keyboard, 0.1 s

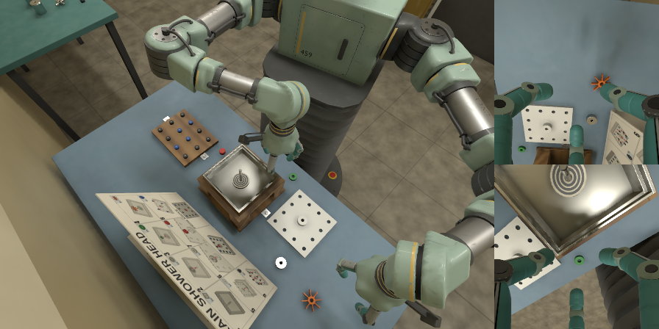R 75 666 379, 0 100 0, 37 0 93, 59, tips 0 -37 147, 32 19 147, -32 19 147. L 238 647 50, 0 100 0, -20 0 -98, 62, tips 0 39 146, 34 -20 147, -34 -19 147. Base. Camera 818, -1 88 48, 100 1 0

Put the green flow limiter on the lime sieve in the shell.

R> d14 f19 w3 q1 L> x1
